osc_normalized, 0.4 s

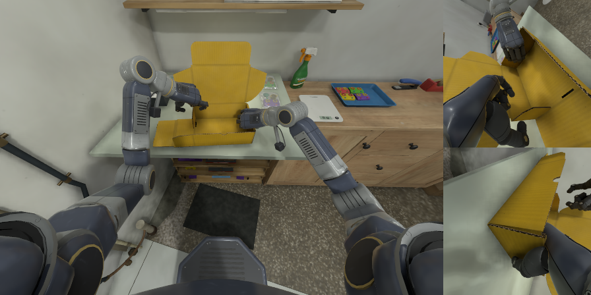R 599 -105 24, 69 -9 -72, 1 99 -12, 7, tips 12 42 122, 20 64 124, 4 63 123, -12 63 121, -28 63 109. L 586 127 104, 39 5 -92, -15 99 0, 33, tips 15 -14 109, 15 -80 111, 6 -43 74, -10 -40 66, -21 -39 60. Base. Camera 102 3 507, 60 1 -80, 2 -100 0

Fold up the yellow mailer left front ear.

[-0.007, 0.000, -0.018, 0.000, 0.000, 0.000, 1.00, 0.008, -0.004, 0.003, 0.006, -0.013, -0.004, -0.001, 0.010, 0.006, 0.000, -0.004, 0.007, 0.000, 0.000, 0.000, -0.002, 0.000, 0.001, 0.000, 0.000, 0.000, 0.30, 0.000, 0.000, 0.000, 0.000, 0.000, 0.000, 0.000, 0.000, 0.000, 0.000, 0.000, 0.000, 0.000, 0.000, 0.000, 0.000, 0.000, 0.000]
